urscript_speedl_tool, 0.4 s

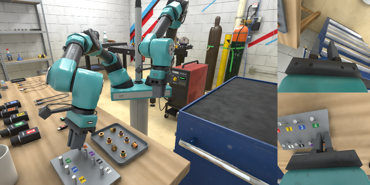R -196 327 401, -25 93 -26, -73 0 68, 9. L 86 259 637, -6 99 -15, 54 16 83, 25. Camera 1250, 0 37 93, 100 0 0

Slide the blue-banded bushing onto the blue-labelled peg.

speedl(in_tool([0.026, 0.022, 0.011, 0.08, -0.01, -0.21]), a=5) # right
rq_move(254) # right
speedl(in_tool([0.000, 0.000, 0.000, 0.00, 0.00, 0.00]), a=5) # left
rq_move(186) # left
